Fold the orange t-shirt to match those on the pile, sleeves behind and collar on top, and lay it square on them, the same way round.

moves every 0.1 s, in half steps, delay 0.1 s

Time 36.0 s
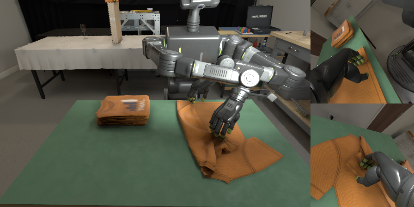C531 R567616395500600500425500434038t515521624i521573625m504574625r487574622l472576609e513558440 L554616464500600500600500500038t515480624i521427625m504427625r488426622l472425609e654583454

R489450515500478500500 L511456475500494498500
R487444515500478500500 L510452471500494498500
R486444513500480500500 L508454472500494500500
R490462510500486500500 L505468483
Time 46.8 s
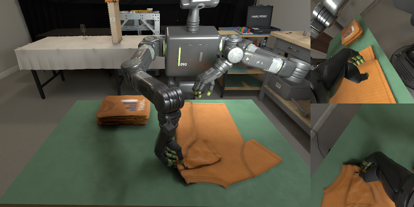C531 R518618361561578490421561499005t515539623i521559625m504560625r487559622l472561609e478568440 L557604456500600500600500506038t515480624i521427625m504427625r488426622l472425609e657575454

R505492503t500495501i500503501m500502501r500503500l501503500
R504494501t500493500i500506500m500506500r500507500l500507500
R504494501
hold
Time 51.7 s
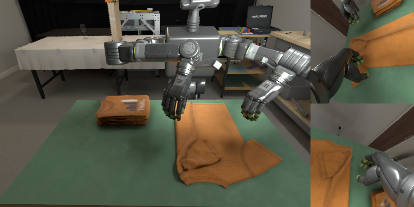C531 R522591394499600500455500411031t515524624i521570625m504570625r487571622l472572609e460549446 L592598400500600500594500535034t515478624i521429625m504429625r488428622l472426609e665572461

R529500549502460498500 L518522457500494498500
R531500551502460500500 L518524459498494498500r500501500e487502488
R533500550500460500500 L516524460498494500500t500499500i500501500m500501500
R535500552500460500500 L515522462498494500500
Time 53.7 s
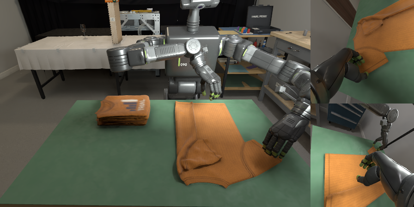C531 R561598441499600500578500438031t515524624i521570625m504570625r487571622l472572609e464556444 L602616374500600500589500546032t515477624i521430625m504430625r488429621l472427609e655578453

R538524533502470500500
R538524533502472500500
R535524531500474500500
R535524531500474498500
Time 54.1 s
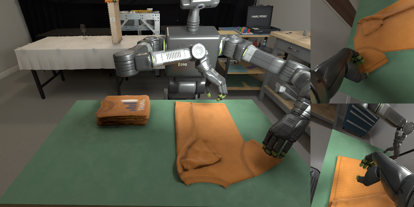C531 R570603448500600500590501456031t515524624i521570625m504570625r487571622l472572609e470560441 L602616374500600500589500546032t515477624i521430625m504430625r488429621l472427609e655578453

R532524528500476498500
R532524526500476500500
R530524526500478500500
R528522525500480500500
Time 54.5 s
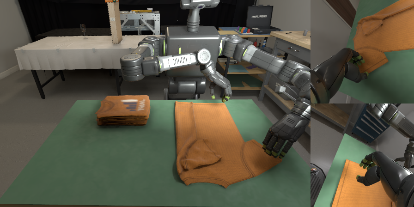C531 R577609453500600500596500473031t515524624i521570625m504570625r487571622l472572609e477563439 L602616374500600500589500546032t515477624i521430625m504430625r488429621l472427609e655578453

R527520523500480498500
R525518521500482498500
R525516519500484498500
R520514516500486500500
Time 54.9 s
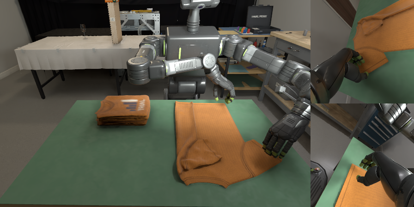C531 R583613458500600500599500487031t515524624i521570625m504570625r487571622l472572609e483567438 L602616374500600500589500546032t515477624i521430625m504430625r488429621l472427609e655578453

R513508512500490500500
hold
hold
hold
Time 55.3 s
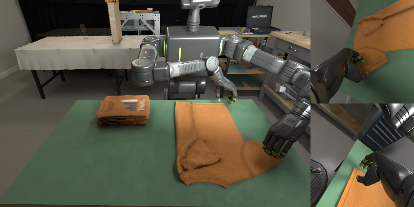C531 R586616460500600500600500494031t515524624i521570625m504570625r487571622l472572609e486568438 L602616374500600500589500546032t515477624i521430625m504430625r488429621l472427609e655578453

hold
R498502502 L498500502
R498506502 L500504502
R498508502 L500508502498500502500
R498510500 L500510502497500505500
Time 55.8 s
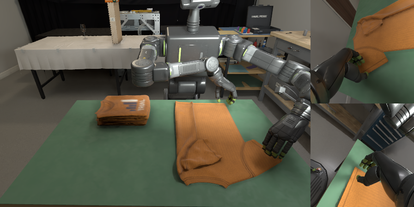C531 R586617460500600500600500494031t515524624i521570625m504570625r487571622l472572609e486569438 L602617374500600500589500546032t515477624i521430625m504430625r488429621l472427609e655578453

R498512500 L501510504497500505500
R498512502 L501510504497500505500
R498512502 L501512504
R498512502 L498510502498500502500
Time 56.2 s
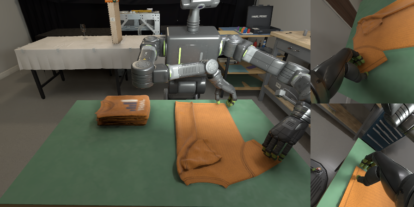C531 R586619460500600500600500494031t515524624i521570625m504570625r487571622l472572609e486570438 L602620374496600498589504546032t515477624i521430625m504430625r488429621l472427609e656580454

R498510502 L498508502499500504500
R498506502 L498506502
L500504502498500502500
Rt501499500 L498504502
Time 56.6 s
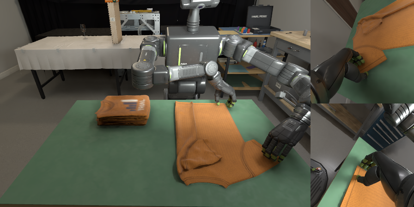C531 R586621460500600500600500494031t514524624i521570625m504570625r487571622l472572609e486572438 L602621374494600497589507546032t515476624i521430625m504430625r488429621l472427609e657581455

R498502500
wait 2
R496502503r500496500l500496500 L496504501r500504500l500504500
R495502503t501506500i499497500m500499500r500494500l500495500 Lt500490498i500505499m500503499r500506500l500506500
R492502502t500501500i500498500m500498500r500498500l500498500 L494504499t501481495i500510498m500506498
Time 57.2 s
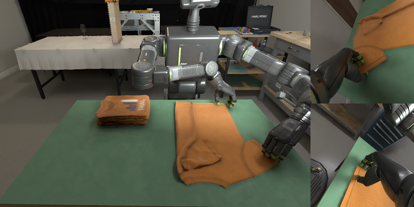C531 R586621460500600500600500494031t515524624i521570625m504570625r487570622l472572609e486572438 L602621374494600497589507546032t515477624i521430625m504430625r488430622l472428609e657582455

R492502502t500503500i500495500m500495500r500495500l500495500 Lt502474492i500512497m500507498
R492502502t500503500i500495500 L494500499t502480494i500510498m500506499r500502500l501502500
R492500502t500505501m500495500r500494500l500494500 L496498501i500508498m500505499r500503500l501503500
R492500502t500502501i500495500m500495500 L494498501m500504500r500504500l500504500
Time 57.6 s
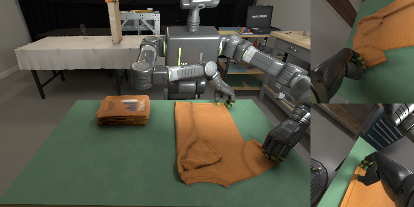C531 R585621460500600500600500494023t515528624i521565625m504566625r487564622l472566609e485572439 L602622374493600497589507546002t517455618i521440623m504437623r488435621l472433609e656582455

R492502502t500503500i500495500m500495500r500495500l500495500 Lt500494498i500508498m500505499r500504500l500504500
R492502502t500504500i500495500m500495500 L496498499t501493498r500504500l500504500
R492502502t500504500i500495500m500495500r500494500l500495500 L496498499t501492497i499509497m500504499r500503500l500503500
R493502504i500495500m500495500r500494500l500494500 L494498499t501491497i499510497m500503500r500503500l500503500
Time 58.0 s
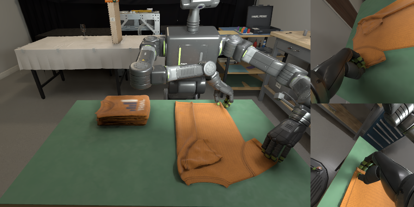C531 R584621460500600500600500494013t515532624i521560625m504560625r487559622l472560609e484571439 L601621374493600497589507546000t517454619i521441624m504441623r488440622l472438609e656582455

R493502504t500504500i500495500m500495500r500494500l501494500 Lm500503500
Rt500504500i500494500m500495500r500494499l501494500 L496498501t501490496i500511497r500502500l500502500
Ri500494500m500495500r500494499l501494500 Li500512496m500503499r500502500l500502500
Rt500504500i500494499m500495500r500495500 Lt501489495m500503499r500502500l500502500
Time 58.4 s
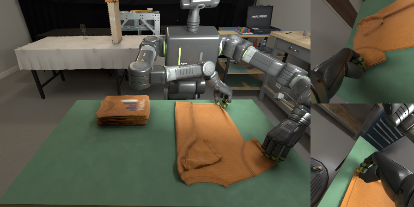C531 R583621460500600500600500494003t515536624i521554626m504555626r487552622l472554610e483571439 L600621373493600497589507546000t517454620i521440624m504443623r488443622l472441609e655582454

Rt500505500i500494498m500494499 Li499512496m500503499r500502500
Rt500503500m500494499
Rt501512496i499492497m500496497 Lt501488495m501503499l500501500
R496504501t503522491i498487495m500493496 Li499513496r500501500
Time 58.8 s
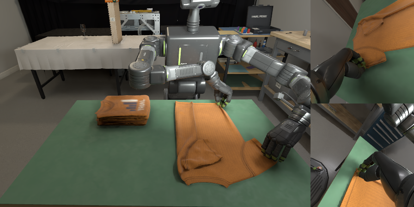C531 R583621460500600500600500494000t514536625i522551626m504552627r487547622l473549610e483571439 L600621373493600497589507546000t517454620i521441625m504444623r488445622l472443609e655582454

Rt504529487i498483493m501491495
Lm500504499r500501500l500501500
Lt501487494i499513495r500501500
Lt501486494i499514495m500504499r500501500l500501500
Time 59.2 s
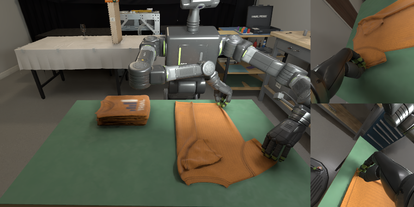C531 R583621460500600500600500494000t513537625i518550625m505551626r487547622l473549610e483571439 L600621373493600497589507546000t517454620i521441625m505445623r488446622l472444609e655582454

hold
R496502501 L498496502500500498500r500501500l501501500
R496498501 L498488502500502498500m500505499
R496496501 L496480501499504496500t501485493m500505498r500501500l500501500e499484494
R496492501 L494474501499506496500i499515494r500501500l500501500
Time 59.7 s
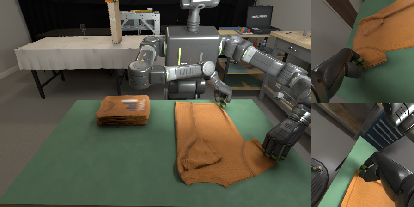C531 R583621460500600500600500494000t513537625i518550625m505551626r487547622l473549610e483571439 L600621373494600497589507545000t517454621i521441626m504445624r488447622l473445609e655582454

R496490503 L493472504497508496500l500501500
R496488503 L493470504497508496500
R496488503 L490468502497506496500
R494486501 L488468502499506496500
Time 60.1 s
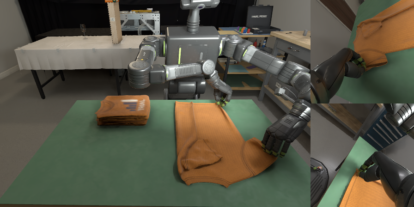C531 R583619460500600500600500494000t513537625i518550625m505551626r487547622l473549610e483570439 L599616373496600496591505541000t517454621i522441626m504446624r488448622l472446609e655578453

R494486501 L484468503499508496500
R492486502 L482466504499508494500
R491484504 L478464503497508495500
R490484502 L474464503497510495500
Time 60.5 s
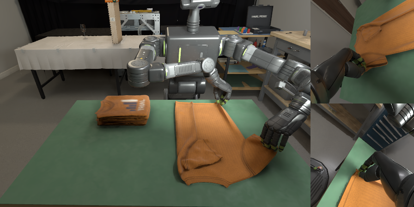C531 R582617460500600500600500494000t513537625i518550625m505551626r487547622l473549610e482569439 L597609374499600495593503536000t517454621i522441626m504446624r488448622l473446609e653575451

R490484502 L468464505497510496500
R488486502 L466464505499510494500
R486486503 L462464506499510494500
R484486503 L458466507497512495500
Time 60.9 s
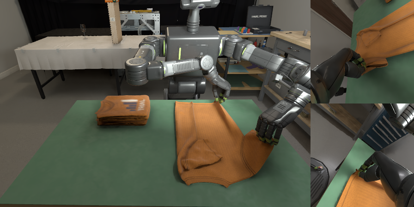C531 R580614460500600500600500494000t513537625i518550625m505551626r487547622l473549610e480567439 L591602374502600493596500530000t517454621i522441626m504446624r488448622l473446609e649572448

R482486504 L452468506497512495500
R480486504 L448468505496512493500e465474479
R478486503 L444472506496512493500e463474479
R478488503 L440476507497512495500
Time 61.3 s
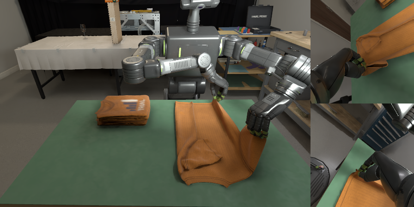C531 R577612460500600500600500494000t513537625i518550625m505551626r487547622l473549610e477565439 L582596374506599491598496522000t517454621i522441626m504446624r488448622l473446609e643568444

R482492504 L450482506497510495500
L475490505
L493496504
R500498502
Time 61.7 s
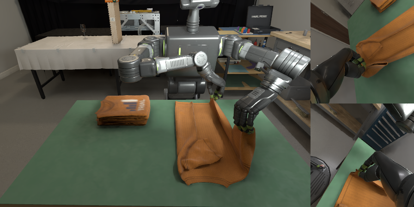C531 R573610461500600500600500494000t513537625i518550625m505551626r487547622l473549610e474565440 L573593375509599488599493515000t517454621i522441626m504446624r488448622l473446609e637565441

hold
hold
L498498502
hold
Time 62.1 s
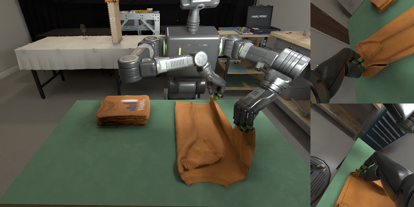C531 R573610461500600500600500494000t513537625i518550625m505551626r487547622l473549610e474564440 L573593375509599488599493515000t517454621i522441626m504446624r488448622l473446609e637565441

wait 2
R488496502500500498500 L467494507499506496500
R478494505499500496500 L433492512496514491500
R470494504500500492500 L417492513493518485500
R470496502499500488500 L421498513492518481500
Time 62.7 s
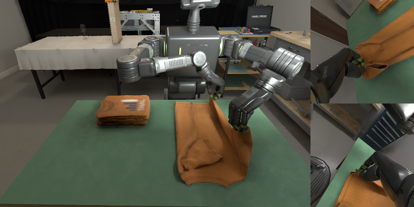C531 R572610461501600500600499494000t513537625i518550625m505551626r487547622l473549610e471565441 L567592376511599487599491511000t517454621i522441626m504446624r488448622l473446609e633564439

R474500501499500486500 L431506511492516481500
R476502503499500486500 L435512510492516481500e436482487
R478504503499500486500 L442514508492516481500
R480506504499500488500 L444518508492516483500
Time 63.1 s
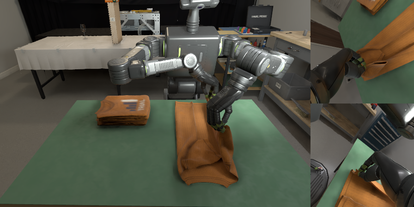C531 R566610461511599500599489494000t513537625i518550625m505551626r487547622l473549610e461569445 L553594377522596480598478500000t517454621i522441626m504446624r488448622l473446609e620560435

R482508504499500488500 L451524508493514485500
R484508503499500488500 L457526507493514485500
R486508503498500490500 L463526508493514485500
R488508502498500490500 L467528507493512485500
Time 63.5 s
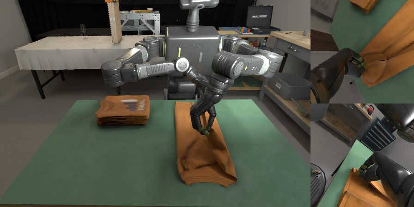C531 R563611461520598499598480494000t513537625i518550625m505551626r487547622l473549610e453574450 L543598378530591473594466491000t517454621i522441626m504446624r488448622l473446609e608560434

R490510502500500490500 L473530506493512487500
R491510504500500490500 L477530505493512487500
R492510502498500490500 L481528506494512489500
R495510503500500492500 L485528505496510489500
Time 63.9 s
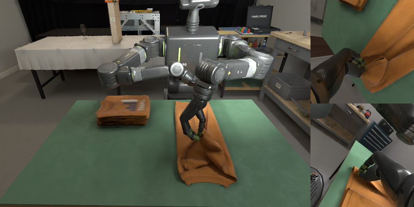C531 R561613461527596498596473494000t513537625i518550625m505551626r487547622l473549610e447578454 L537605379536586465589456485000t517454621i522441626m504446624r488448622l473446609e601561434

R496510503500500492500 L489528504496510489500
R498510502498500492500 L491528504496510489500
R498508500498500492500 L495526503496508491500
R498508502501500494500e488506513 L495524505496508491500
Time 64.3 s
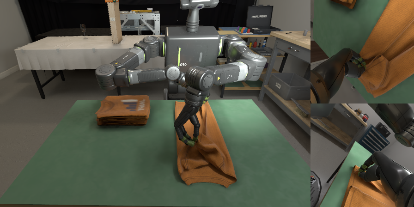C531 R559616461533595498594467494000t513537625i518550625m505551626r487547622l473549610e443581458 L534611379541582460583449480000t517454621i522441626m504446624r488448622l473446609e596563435

R500508502501502494500e489498508 L499522504496508493500
R500508502499500494500e491496506 L501520504496508493500
Re495498503 L500512502
hold
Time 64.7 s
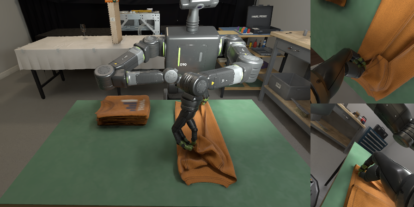C531 R559618461537593498593463494000t513537625i518550625m505551626r487547622l473549610e441582460 L533616379543578456579443477000t517454621i522441626m504446624r488448622l473446609e593565435

hold
hold
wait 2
R505498503 L504498501
R507500503 L507498503
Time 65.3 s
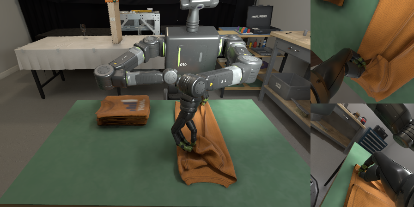C531 R559618461537593498593463495000t513537625i518550625m505551626r487547622l473549610e441582460 L533616379543578455578443476000t517454621i522441626m504446624r488448622l473446609e593565435

hold
hold
hold
Re500492498 L494496501
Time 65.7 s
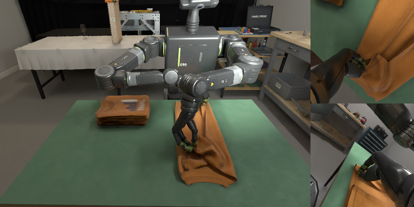C531 R560618461537593498593463495000t513537625i518550625m505551626r487547622l473549610e442582460 L533616379543578455578443476000t517454621i522441626m504446624r488448622l473446609e594565435

L490496500
R500498502e499482496 L485496499
Re499480496 L489498498
R500498502 L492498500
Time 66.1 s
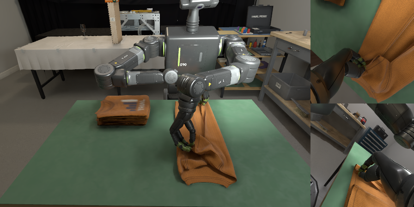C531 R559618461537593498593463495000t513537625i518550625m505551626r487547622l473549610e442580459 L531616379544578455578443476000t517454621i522441626m504446624r488448622l473446609e591565436

R500498502t505528488e499484496 L496498501
R498498502501500504500t504522491i502488495m499495496r500503500l499502500e501482494 Lt500491497i499512496m500502499r500499500l500499500
R498498502501500506500t503511497i502496498m499499498r500505500l499505500e503482493 Lt499503501i499505498m500497500r500494500l500494500
R498498502500500508500t502498499i502509501m499508499r500511500l499511500 L504496501t498511503i499500499m500494501r500492500l500492500
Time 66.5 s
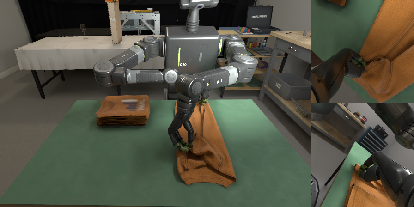C531 R559618461536593498593464494000t514537625i519550625m504551625r487548622l472550610e442577458 L530616379544578455578443476000t517454621i522441626m504446624r488448622l473446609e589565436

R496500503500500508500t501502499i502505499m500504500r500506500l500506500 L506496501t498513503
R495498503500500508500t501495500i502512500m500509500r501508500l500506500 L508496500t498515503i500494501m500493502r500493500l500493500
R494498501500500510500t500498500i501504499m500503500r500503500l501503500 L508494500t499507502i500496501m500496501r500496500l500496500
R494498501502500510500t500492500i500507500m500507500r500508500l500508500 L506494501t500506500i500494500m500495500r500494500l500494500
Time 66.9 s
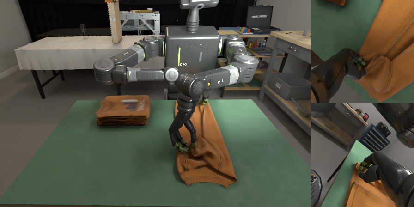C531 R557618462531595498595469494008t515536624i521559625m504558625r488558622l472559610e442574457 L531616378543578455578443476014t515468624i521439625m504439625r488439622l472437609e590565436

R494498501502500510500t500497500i499501500m500502500r500504500l500505500 L504494501t501500500i500498500m500498500r500498500l500498500
R490498502500500510500t500494500i500505500m500506500r500507500l500507500 L500494502t500503500i500496500m500496500r500496500l500496500
R488498502498500511500t500497500i500502500m500503500r500503500l500503500 L498492502t500502500i500498500m500498500r500498500l500498500
R486498503501500512500t500496500i500503500m500504500r500504500l500504500 L494492501t500504500i500497500m500496500r500497500l500496500
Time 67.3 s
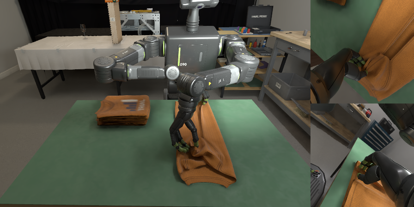C531 R555618461524597498597476494018t515530624i521564625m504564625r487564622l472566610e443571456 L531615378543578455578443476021t515471625i521435625m504435625r488434622l472432609e590564436

R484496503501500512500i500502500 L492492502t500501500i500499500m500499500r500499500l500499500
R484496503501500512500 L492492502t500503500i500497500m500497500r500497500l500497500
R484496503501500512500t500498500i500502500m500501500r500501500l500502500 L495490503r500498500
R486496503501500514500 L496486503501494504500r500498500
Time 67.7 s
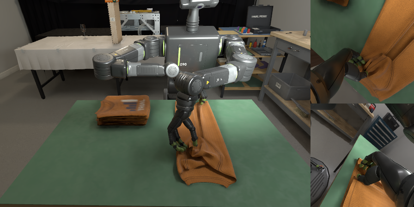C531 R551618462516599499599484494024t515528624i521566625m504566625r487567622l472569610e443567456 L529614378544578455578443476027t515474625i521432625m504432625r488431622l472429609e588564436

R488496502501502512500m500501500r500501500 L501484504504490509500m500499500
R492494500502506510500 L503482504506486511500
R494490499502510508500t500499500i500501500m500501500r500501500l500501500 L503482505506486511500t500501500i500499500m500499500r500499500l500499500
R496482501501512506500m500501500r500501500 L502478508504486511500e511488496
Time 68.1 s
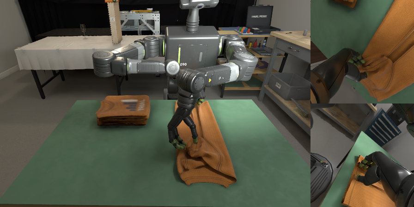C531 R548617462508600500599492491026t515526624i521567625m504567625r487568622l472570610e443564455 L529611379542582461583448481030t515475625i521431625m504431625r488430622l472428609e588563436

R496476501499512504500t500498500i500502500m500502500r500501500 L502476510505486513500e517482494
R496470501501512504500i500501500r500501500 L504472509507484513500e516482497
R498466500501512506500i500501500r500501500l500501500 L502472512506484511500e514488497
R498462500501512506500r500501500 L504468511506486511500e518482498
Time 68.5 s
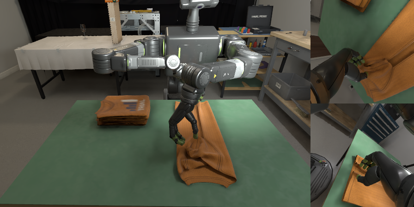C531 R547612461505600500598495482029t515525624i521569625m504569625r487569622l472571610e443560455 L529607381539587469589456488031t515476625i521430625m504430625r488429622l472428609e592560436

R500458500501512506500t500499500i500501500m500501500r500502500l500502500 L505468513506486511500e520478498
R500454502501512504500 L505464513507486513500e522478499
R500456502499512504500 L505468515506486511500
R500470502499508504500 L506478511504492507500
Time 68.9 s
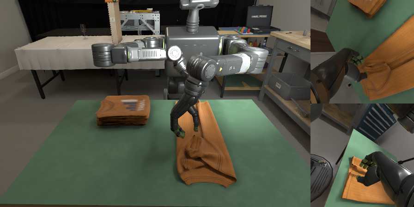C531 R546604461502600500597499474031t515524624i521570625m504570625r487571622l472573610e445553455 L529601383534591476593464495031t515476625i521430625m504430625r488429622l472428609e596556435

L503490505
hold
hold
R502498502
